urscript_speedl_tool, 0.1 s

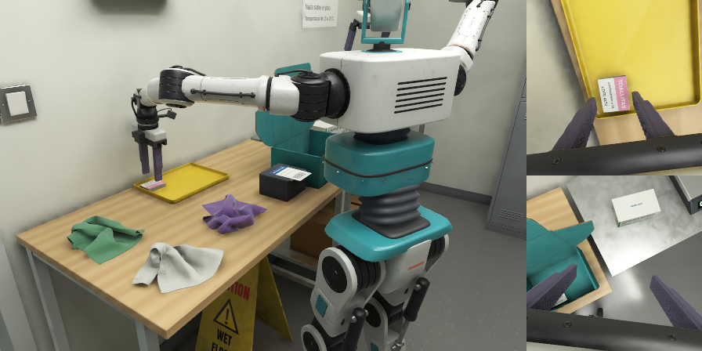R 369 136 1470, -12 94 32, 94 0 35, 128. L -381 479 1178, -7 100 7, 75 10 -65, 62. Base. Camera 536, 0 38 92, 100 1 0

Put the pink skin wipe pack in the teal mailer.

speedl(in_tool([0.000, 0.000, 0.000, 0.00, 0.00, 0.00]), a=5) # right
rq_move(0) # right
speedl(in_tool([-0.001, 0.003, 0.075, 0.00, 0.00, 0.00]), a=5) # left
rq_move(132) # left
set_base([0.000, 0.000, 0.00])
